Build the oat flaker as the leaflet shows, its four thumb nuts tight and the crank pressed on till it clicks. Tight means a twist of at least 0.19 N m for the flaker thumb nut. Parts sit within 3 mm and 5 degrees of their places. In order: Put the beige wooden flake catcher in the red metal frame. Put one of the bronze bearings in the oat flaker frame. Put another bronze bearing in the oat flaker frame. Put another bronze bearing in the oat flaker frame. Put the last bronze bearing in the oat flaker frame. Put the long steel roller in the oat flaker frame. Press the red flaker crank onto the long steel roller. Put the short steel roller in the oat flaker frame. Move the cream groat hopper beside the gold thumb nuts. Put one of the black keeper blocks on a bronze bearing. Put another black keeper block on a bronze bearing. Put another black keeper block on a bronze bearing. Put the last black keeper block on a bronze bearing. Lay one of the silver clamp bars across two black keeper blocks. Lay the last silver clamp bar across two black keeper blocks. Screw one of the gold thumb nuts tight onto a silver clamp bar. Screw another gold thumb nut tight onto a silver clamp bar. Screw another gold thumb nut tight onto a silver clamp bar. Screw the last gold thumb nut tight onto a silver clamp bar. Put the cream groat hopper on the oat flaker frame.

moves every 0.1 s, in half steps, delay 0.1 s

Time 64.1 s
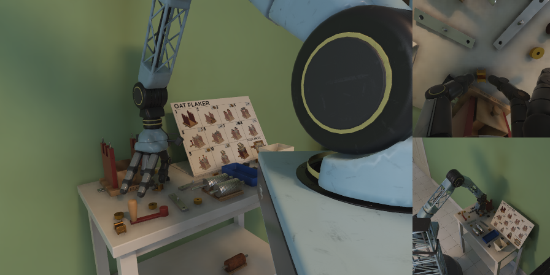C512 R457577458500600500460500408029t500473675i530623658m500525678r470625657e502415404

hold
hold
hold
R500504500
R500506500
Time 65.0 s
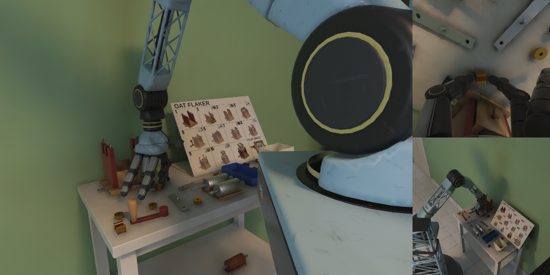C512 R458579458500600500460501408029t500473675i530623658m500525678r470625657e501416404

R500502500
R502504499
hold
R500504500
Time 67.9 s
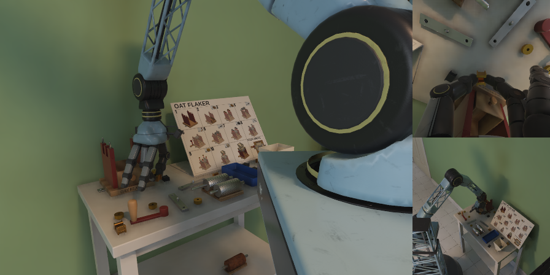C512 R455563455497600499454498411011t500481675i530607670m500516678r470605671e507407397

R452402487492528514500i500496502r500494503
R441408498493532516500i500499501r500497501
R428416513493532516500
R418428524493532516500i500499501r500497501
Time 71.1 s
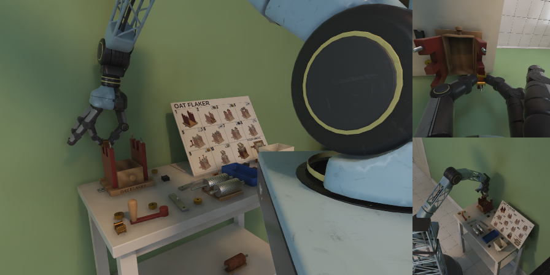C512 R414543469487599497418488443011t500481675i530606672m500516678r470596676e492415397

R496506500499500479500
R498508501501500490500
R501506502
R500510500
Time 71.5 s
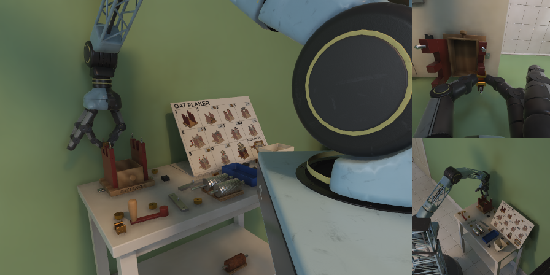C512 R414545469494600497418494443011t500481675i530606672m500516678r470596676e486419397

R500512500
R500510500
R502510499
R499512498
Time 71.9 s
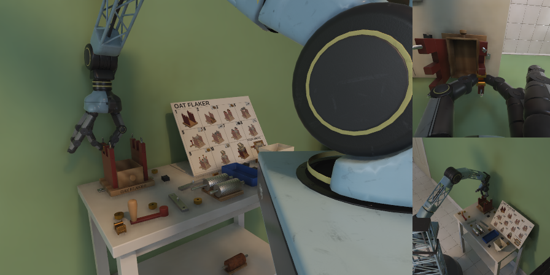C512 R414548469494600497418494443011t500481675i530606672m500516678r470596676e486420398

R500510500
R500508500
R500508500
R500508500
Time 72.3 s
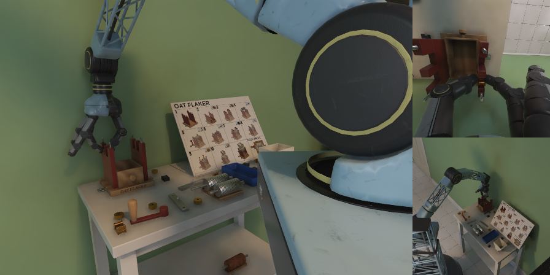C512 R414550469494600497418494443011t500481675i530606672m500516678r470596676e485421398

R500504500
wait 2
Rt500514495i500501499m500475489r500499500
Rt500504499m500492498r500499500
Rt500499500i500501500m500500501r500501500
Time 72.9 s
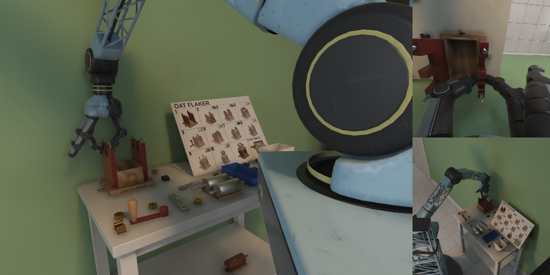C512 R414550469494600497418494443011t500481675i530605672m500516678r470595676e485421398

Ri500502499m500501500r500501500
Rt500499499
Rm500500499
Rt500497500m500502499
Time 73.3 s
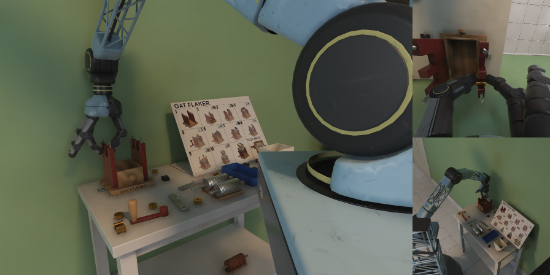C512 R414550469494600497418494443016t500479675i530606672m500518678r470596676e485421398

Rt500494500i500507495m500507499r500510494
Rt500492501i500512491m500508500r500517490
Rt500495501i500510493m500505500r500520487
R500490500t500499501i500510492r500516489
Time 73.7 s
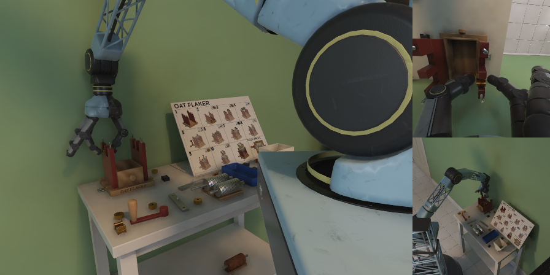C512 R414550469494600497418494443029t500473675i530615665m500525678r470610668e485421398

R500476500i500509493r500513491
R502456496m500499500
R505438490i500505496r500505496
R515434470500502500500t500499500m500501500r500502498
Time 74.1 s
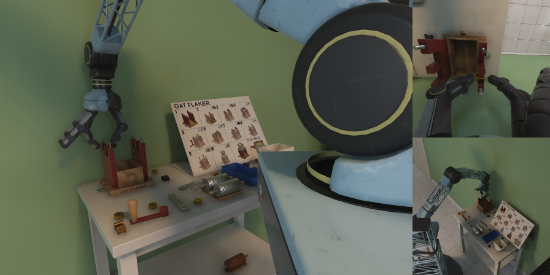C512 R414542468494600497418494443028t500473676i530623659m500525678r470623659e487416395

R531450435502506499500r500502498e525434441
R545472405502508499500e529426424
R549490391502510499500t500499500
R550502393503512498500
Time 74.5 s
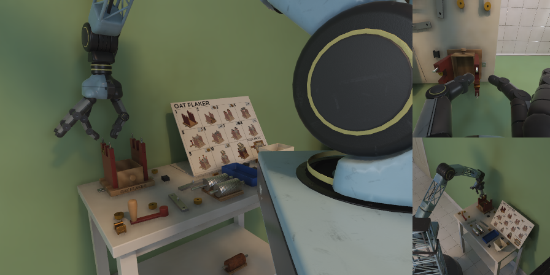C512 R424535447494600500414495449030t500472676i530625657m500526678r470625657e494401381

R548512394503512498500
R547520392503510498500
R546528395503512498500
R541538398503512498500
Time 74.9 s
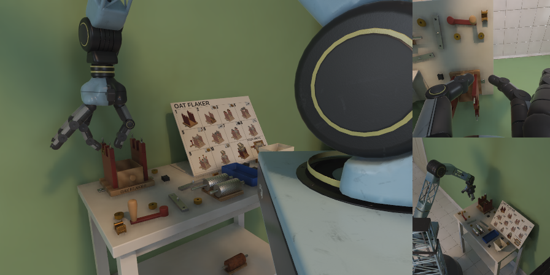C512 R433539427494600504410497456031t500472676i530625657m500526678r470625657e499391366

R537546398502512496500
R535556404502512496500
R532568410503512498500
R525578422502510499500
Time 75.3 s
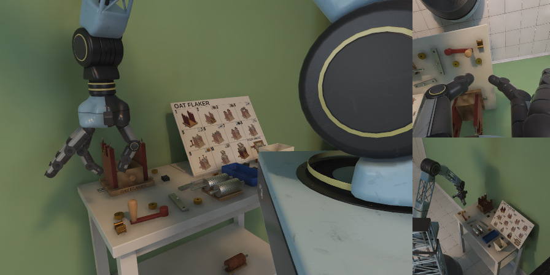C512 R441553403496600507406499466031t500472676i530625657m500526678r470625657e497389357

R519584439502508499500
R513580459502506499500
R507562481502504499500
R504540495
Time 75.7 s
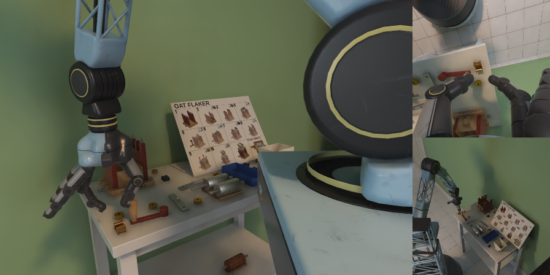C512 R444569396498600509405500470031t500472676i530625657m500526678r470625657e485395357

R503522498
R502508499
hold
R500500500
hold
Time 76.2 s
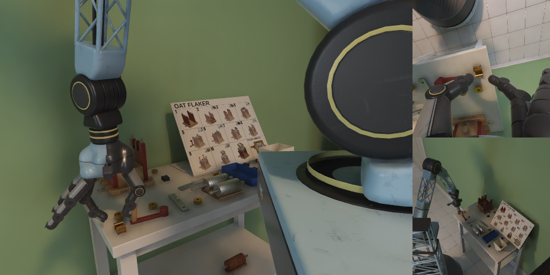C512 R444571396497600509405500470031t500472676i530625657m500526678r470625657e483397358

hold
hold
R502514503500502500500
R505528504
R505532504
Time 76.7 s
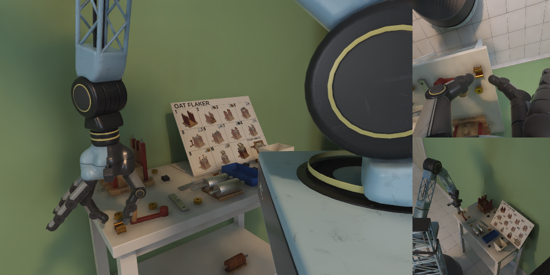C512 R445575397498600509404500471031t500472676i530625657m500526678r470625657e481399360

R505528504
R503520505
R502514503t500502500m500499500
R501508502t500505500m500496500
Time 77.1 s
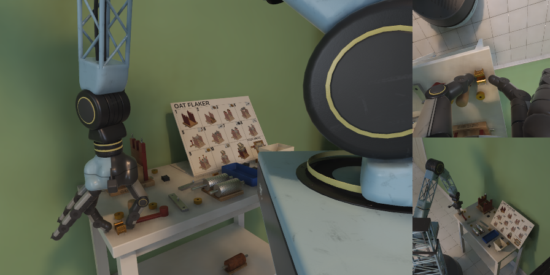C512 R445579397498600509404500471031t500472676i530625657m500526678r470625657e478402363

hold
Rt500505500m500496500
R500502500t500505500m500496500
Rt500505500m500496501
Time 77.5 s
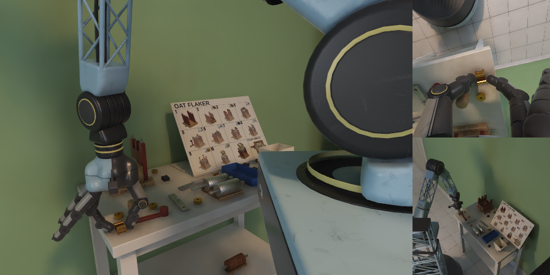C512 R445579397498600509404500471022t500476676i530625657m500522678r470625657e478402363

Rt500506500m500496501
Rt500505498i500499501m500494498r500499501
Rt500512495i500496503m500481492r500494505
Rt500519491i500493506m500470485r500493506
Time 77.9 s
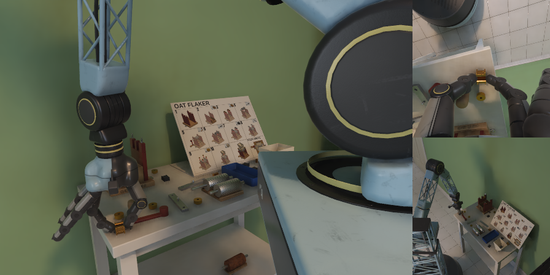C512 R445579397498600509404501471016t500480676i530623658m500519678r470623658e478402363

Rt500521491i500493506m500469484r500492506
Rt500519492i500492506m500473487r500492506
Rt500513495i500492506m500481492r500492506
R500496500t500508497i500492506m500487495r500492505
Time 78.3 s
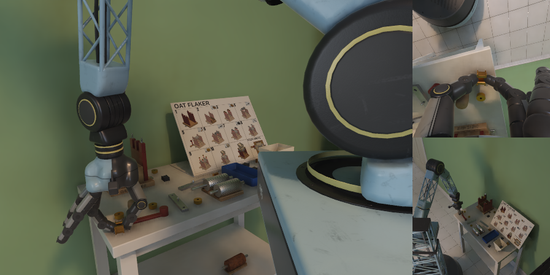C512 R445579397498600509404500471012t500481675i530613666m500517677r470612666e478402363

R498482497i500492505r500492505
R496464493i500492505r500492505
R490438492501500502500r500492505
R485416498502498503500t500510497i500494503m500485494r500492505
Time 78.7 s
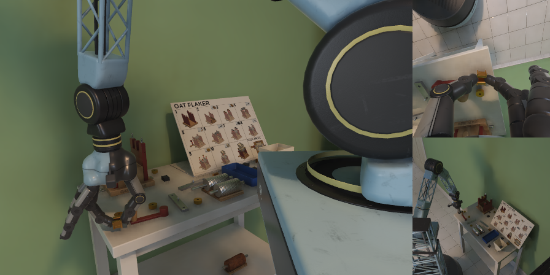C512 R444569396496599509404499470013t500481675i530605672m500517677r470603672e483397359

R480400517502494508500t500512496i500495503m500481492r500492504
R475394541502494511500t500514494i500495502m500478490
R472400566502492511500t500517493i500496502m500475488
R467412581503492512500t500519492m500472486r500497501
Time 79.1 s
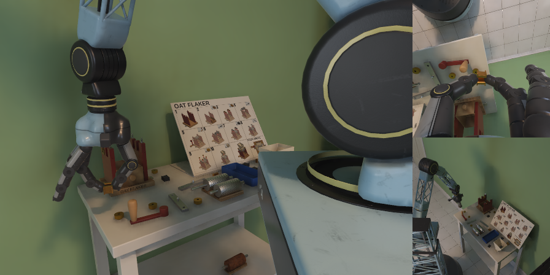C512 R439549404489599511406494466012t500482675i530599675m500517677r470596675e500387355

R467426592504492514500t500520491i500496502m500469484
R468434601505490516500
R467446608505490516500
R468458613503490517500
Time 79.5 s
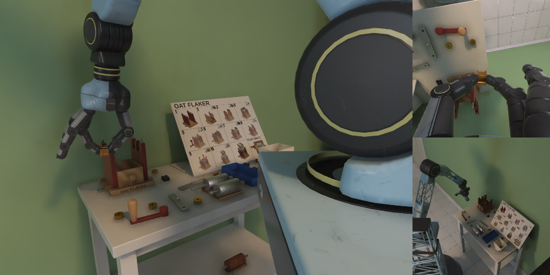C512 R431535426478597513410485459011t500482675i530596676m500517677r470594676e508387362

R467474616502492515500
R468486617502492515500
R467506611504492514500e497540581
R472524601503494512500e493546577
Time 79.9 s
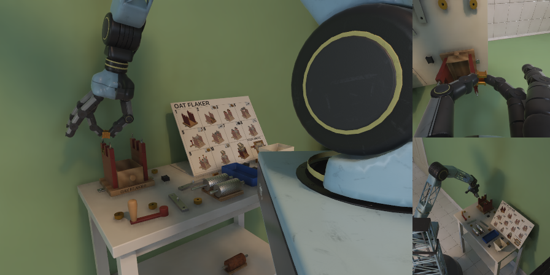C512 R423532454467594512415476452011t500482675i530595676m500517677r470594676e510393379

R481538565e493540562
R491540531501498506500e496528544
R496526509e499514522
R498514501e501506509
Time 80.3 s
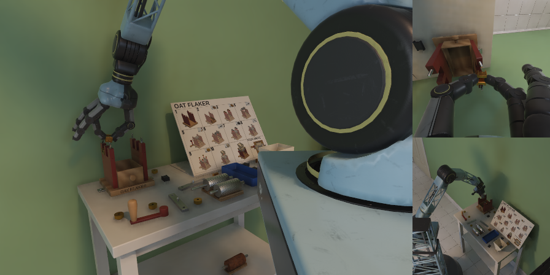C512 R421539461464592512417474451011t500482675i530595676m500517677r470594676e509400389

Re499502503
hold
R500500500
hold
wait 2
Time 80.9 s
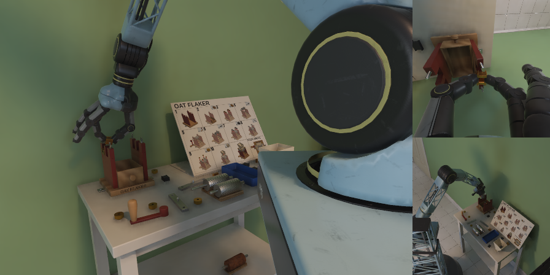C512 R421539461463592512417474451011t500482675i530595676m500517677r470594676e508400390

hold
R500504500500502496500
R500510500498502489500
R499512498499502491500
R500510500
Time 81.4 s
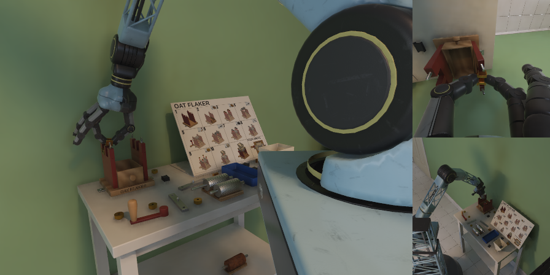C512 R421541461468594512415477452011t500482675i530595676m500517677r470594676e504401388

R503504501
R498502497
R499500494
R499500494
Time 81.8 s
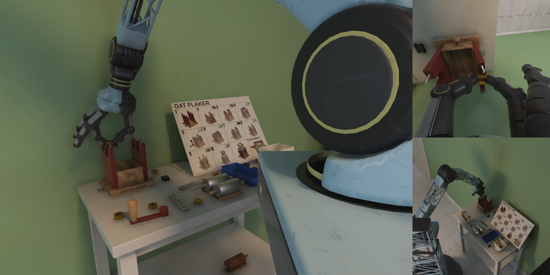C512 R421542460468594512415478452011t500482675i530595676m500517677r470594676e504402388

R496500493499498491500
R492502495497498479500
R489504497497498472500
R489504497498498469500
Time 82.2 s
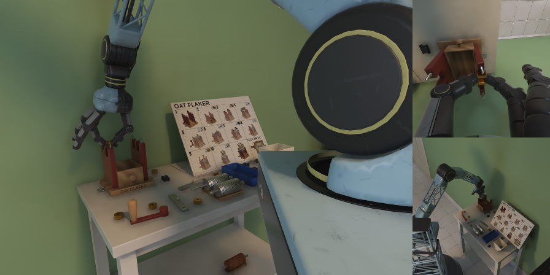C512 R421543460480597510414488451011t500482675i530595676m500516677r470594676e496404385

R489506497497498472500
R490508499498500473500
R493512500498500480500
R494516501
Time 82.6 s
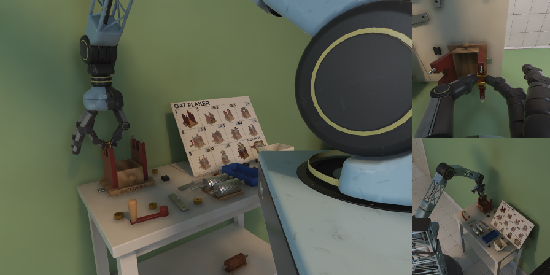C512 R420543460498600509413503450011t500481675i530595676m500515676r470594676e485409383

R498498501501500502500
R499496503501500502500i500499500m500472487
hold
hold
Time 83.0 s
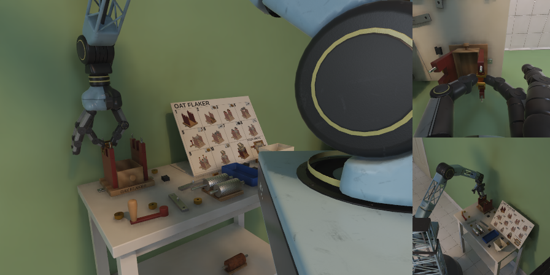C512 R419543460498600509413503450011t500481675i530594677m500515676r470594676e485408383

hold
hold
R498490501498502497500
R498482501499502498500
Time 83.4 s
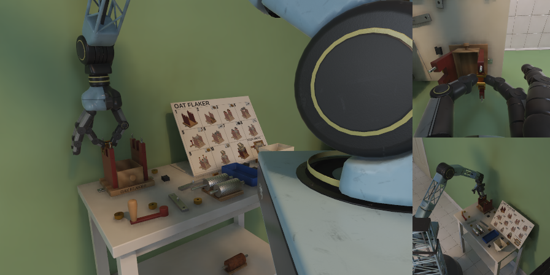C512 R419542460499600508413503451011t500481675i530594676m500516676r470594676e485409383

R503486501502500511500
R507492500504500526500m500470485
R511496503502502531500
R510498501502502531500
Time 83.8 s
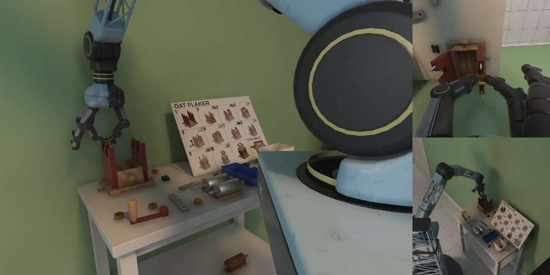C512 R420540461485598510413492451011t500481675i530594676m500516676r470594676e493404384

R508498502502500531500
R508496502503500528500
R507496503501502518500
R503498501501500509500
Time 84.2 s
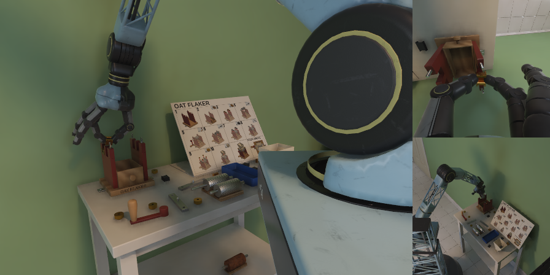C512 R421540461467594512415477452011t500481675i530594676m500516676r470594676e505401388

R499500498
R503500501499500503500
hold
hold
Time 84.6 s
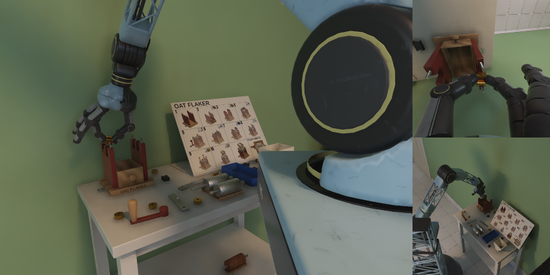C512 R421540461465593512416475451011t500481675i530594676m500516676r470594676e507401389

hold
hold
R500500500497496499500
R501502502492490498500
R502506503487488498500
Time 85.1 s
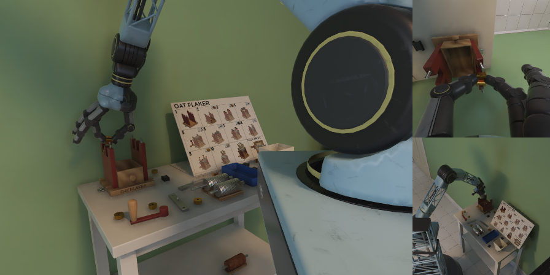C512 R421540461465593510417475450011t500481675i530594676m500516676r470594676e507402391

R502506503486486497500
R501506502489488497500
R501508502
R502508499
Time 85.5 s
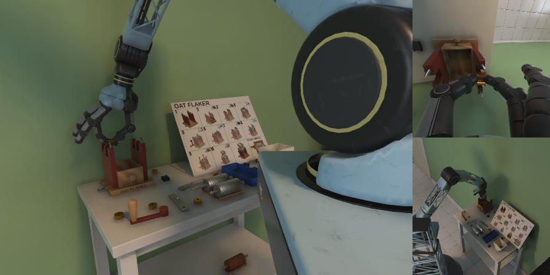C512 R421541461467594499421472445011t500481675i530594676m500516676r470594676e508406396

R500504496
R499500494
R499500494
R497500495500498493500
